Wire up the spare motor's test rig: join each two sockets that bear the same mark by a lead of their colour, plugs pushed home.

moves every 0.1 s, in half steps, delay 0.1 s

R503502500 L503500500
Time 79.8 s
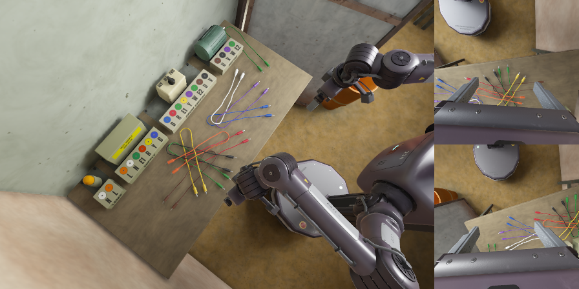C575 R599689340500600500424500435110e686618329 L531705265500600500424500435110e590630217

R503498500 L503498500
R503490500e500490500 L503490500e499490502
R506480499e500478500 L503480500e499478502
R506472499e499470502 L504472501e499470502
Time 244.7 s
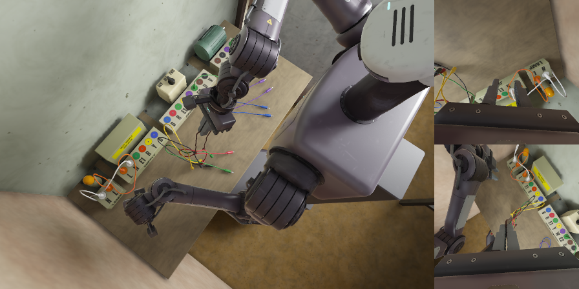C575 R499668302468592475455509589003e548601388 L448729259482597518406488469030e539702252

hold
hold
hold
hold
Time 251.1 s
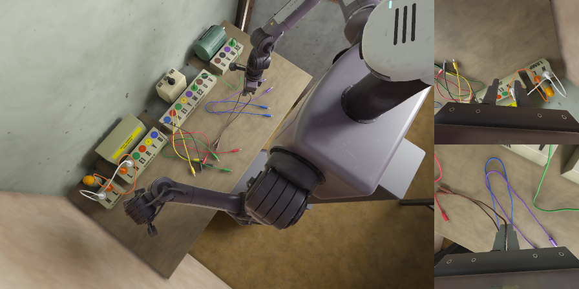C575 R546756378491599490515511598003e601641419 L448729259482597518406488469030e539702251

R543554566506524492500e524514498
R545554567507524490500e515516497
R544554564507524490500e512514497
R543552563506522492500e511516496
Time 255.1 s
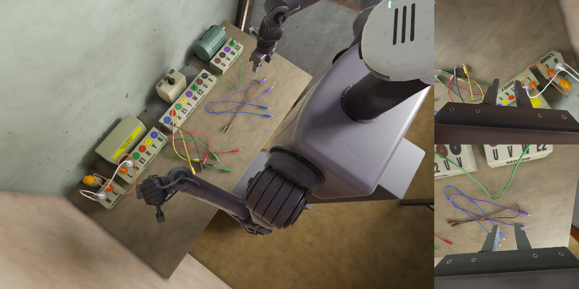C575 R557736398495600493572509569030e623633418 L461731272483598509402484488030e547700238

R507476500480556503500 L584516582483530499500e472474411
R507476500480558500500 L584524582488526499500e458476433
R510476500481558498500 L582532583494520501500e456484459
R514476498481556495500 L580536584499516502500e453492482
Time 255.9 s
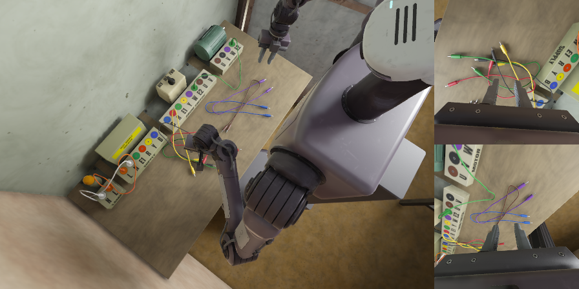C575 R562724398485595474598511484030e640630411 L497745310483598500404483523030e524695225

R520474497483556487500 L570542586486524499500
R521476496484556485500 L568542585481528498500
R521478496485556483500 L566542585480532497500
R522480497486558482500 L564540584479532494500
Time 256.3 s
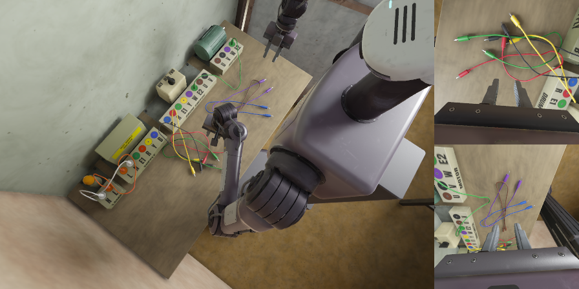C575 R566718398482593469582497443030e647629408 L512755329483598489411489545030e518699246

R523484500488558483500 L561538575482528494500
R524492501489556484500 L554536561486524495500
R525498504489556484500 L540530543491516496500
R524502505492558484500 L523522525494510498500
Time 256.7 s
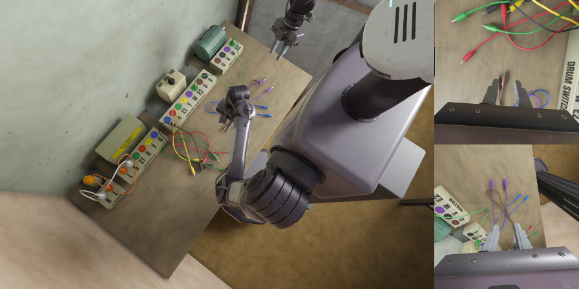C575 R571716399480593469548482414030e653628403 L524762343484597480420499560030e525700265

R522508507494558485500 L511514508498506499500
R524510508493558487500e524506475
R522508507493554487500 L500502497
R518506506493546490500
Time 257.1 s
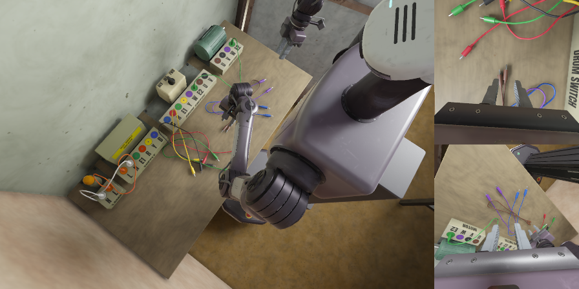C575 R576717401478594473504473404030e658628398 L526764344484597480422500563030e526700267

R513502503495532494500
R509500502495522496500
hold
R501500496498502499500
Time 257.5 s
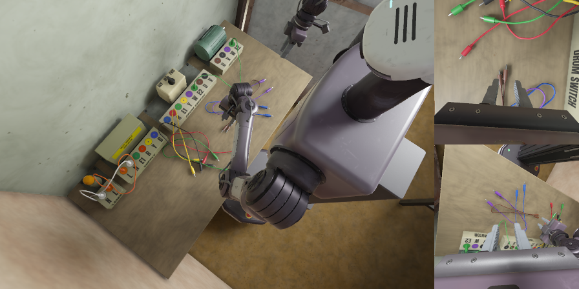C575 R578717402476593474486470406030e660628396 L525764344484597480422500563030e526700267

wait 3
L501500498
L500500497
hold
hold
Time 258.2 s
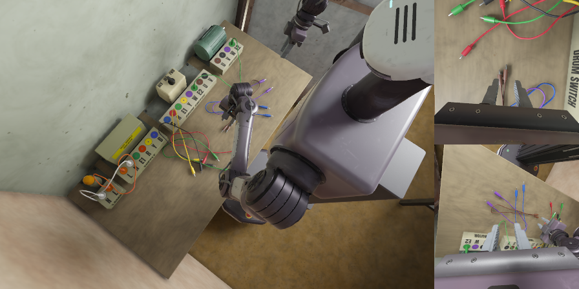C575 R578717402476593473486470406030e660628396 L525764344484597480422500563030e526700267

L500502497
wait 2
L496508489500500500486
L489518482
L482530474
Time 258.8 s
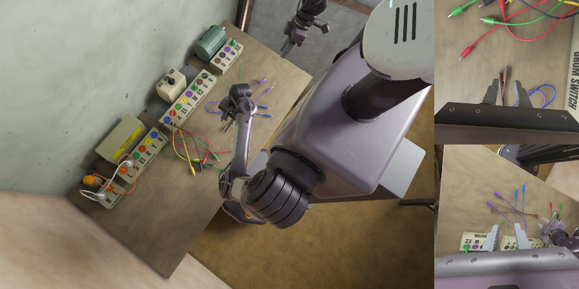C575 R578717402476593473486470406030e660628396 L524766343484597480422500562030e526701266

L480540470
L482546471
L487546475
L492538484
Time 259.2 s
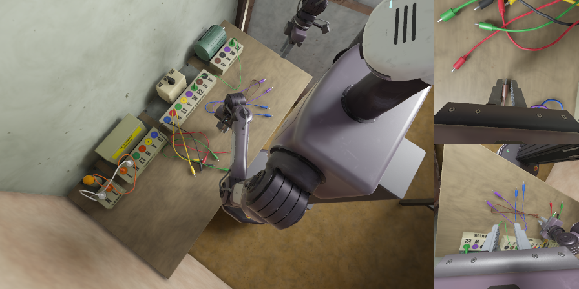C575 R578717402476593473486470406030e660628396 L520775337484597480422500562016e528701261

L496526492
L500514497
hold
hold
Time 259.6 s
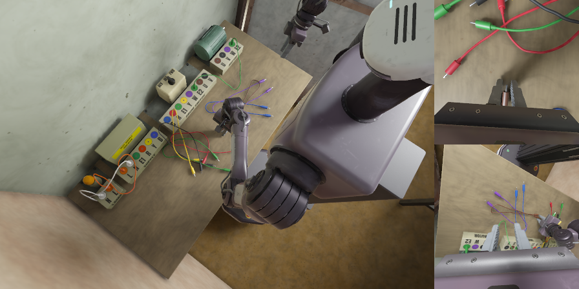C575 R578717402476593473486470406030e660628396 L520778336484597480422500563016e529701261

L500500497500500500484
hold
hold
hold
hold
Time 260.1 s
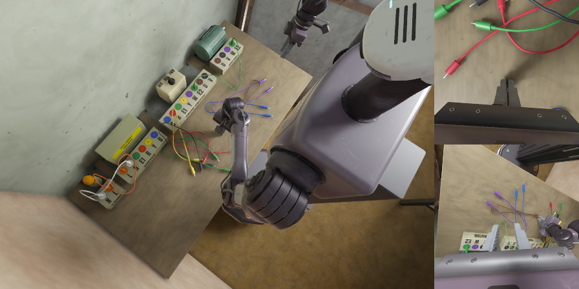C575 R578717402476593473486470406030e660628396 L520778336484597480422500563002e529701261

hold
L489494494
L475486486
L464490478
L459500474
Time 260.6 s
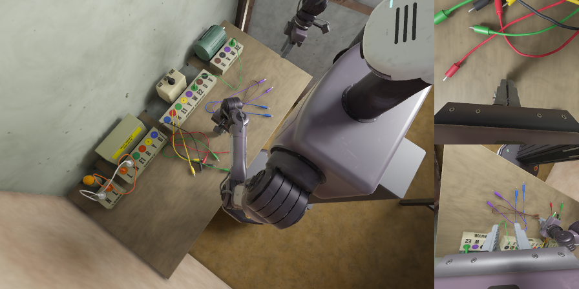C575 R578717402476593473486470406030e660628396 L516776334484597480422500563002e527701258

L463508479
L472514484500500500520
L486512489
hold
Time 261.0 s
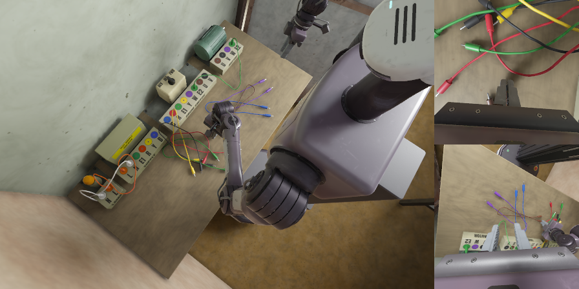C575 R578717402476593473486470406030e660628396 L509778330484597479422500562002e527701256

hold
hold
hold
L500498500
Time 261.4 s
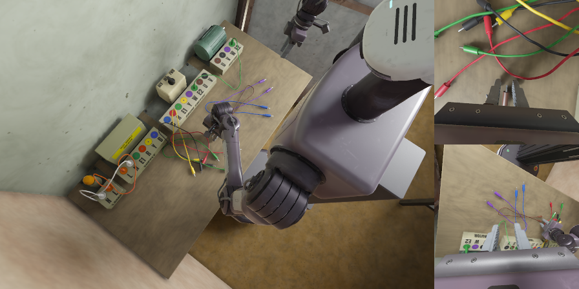C575 R578717402476593473486470406030e660628396 L509778330484597480422500562022e527701256

L500484500
L503466502502500501508
L508446509
L515434517
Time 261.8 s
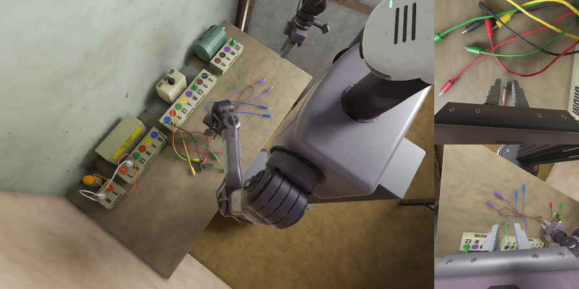C575 R578717402476593473486470406030e660628396 L509770332483597480422499562022e524701255

L518442519
L513460515
L510482507
L502496501
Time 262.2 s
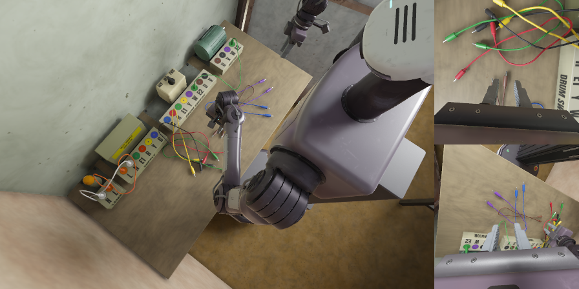C575 R578717402476593473486470406030e660628396 L512761335483597480422499562030e522701257

hold
hold
hold
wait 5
L498508506498500499500
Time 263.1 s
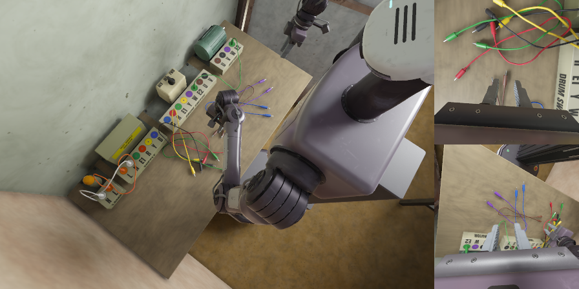C575 R578717402476593473486470406030e660628396 L512761335483597480422499562030e522701257

L501514516497502498500
L517508518494504501500
L533502515492506507500
L531502516486502515500
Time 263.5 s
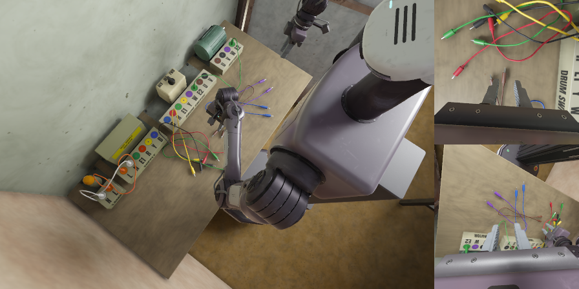C575 R578717402476593473486470406030e660628396 L514762339483596477423502564030e522700263

L519506517483498519500
L512508517486498515500
L510506513491498508500
L508502506495500504500
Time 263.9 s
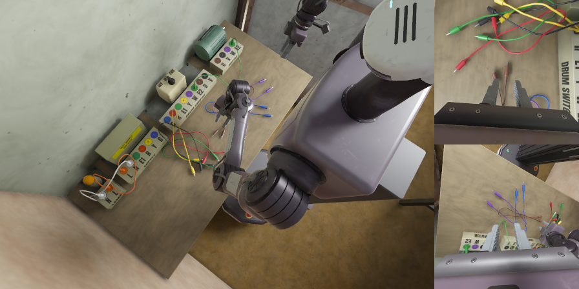C575 R578717402476593473486470406030e660628396 L519763343472590466423500564030e522698275

hold
hold
hold
L494510491
